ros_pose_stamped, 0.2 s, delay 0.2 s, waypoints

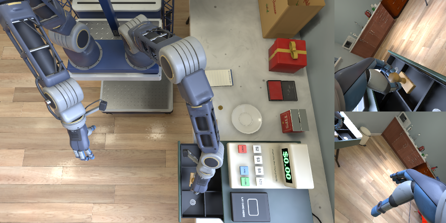R 633 3 299, 0 0 -100, 100 0 0, 81, tips 13 -10 103, 18 89 104, 3 90 105, -11 90 102. L 773 370 121, 1 0 -100, -98 22 -1, 25, tips 12 -19 105, 20 -57 105, 5 -57 105, -8 -34 54. Camera 694 261 974, -24 -1 -97, 0 100 -1
right_pose: {position: {x: 0.6330, y: 0.0025, z: 0.2993}, orientation: {x: -0.707, y: -0.707, z: 0.000, w: 0.000}}
right_gripper: {position: 0.0806}
right_thumb: {thumb_x: 0.0125, thumb_y: -0.0103, thumb_z: 0.1033}
right_index: {index_x: 0.0178, index_y: 0.0890, index_z: 0.1043}
right_middle: {middle_x: 0.0033, middle_y: 0.0896, middle_z: 0.1053}
right_ring: {ring_x: -0.0106, ring_y: 0.0899, ring_z: 0.1022}
left_pose: {position: {x: 0.7728, y: 0.3705, z: 0.1206}, orientation: {x: -0.626, y: 0.780, z: -0.003, w: 0.004}}
left_gripper: {position: 0.0251}
left_thumb: {thumb_x: 0.0123, thumb_y: -0.0193, thumb_z: 0.1051}
left_index: {index_x: 0.0202, index_y: -0.0571, index_z: 0.1054}
left_middle: {middle_x: 0.0054, middle_y: -0.0570, middle_z: 0.1052}
left_ring: {ring_x: -0.0085, ring_y: -0.0339, ring_z: 0.0540}

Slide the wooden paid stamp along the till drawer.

right_pose: {position: {x: 0.6329, y: 0.0022, z: 0.2992}, orientation: {x: -0.707, y: -0.707, z: 0.000, w: 0.000}}
left_pose: {position: {x: 0.7587, y: 0.3739, z: 0.1883}, orientation: {x: -0.625, y: 0.780, z: -0.003, w: 0.003}}
left_gripper: {position: 0.0806}
left_thumb: {thumb_x: 0.0124, thumb_y: 0.0113, thumb_z: 0.1028}
left_index: {index_x: 0.0203, index_y: -0.0896, index_z: 0.1045}
left_middle: {middle_x: 0.0055, middle_y: -0.0898, middle_z: 0.1047}
left_ring: {ring_x: -0.0085, ring_y: -0.0340, ring_z: 0.0544}
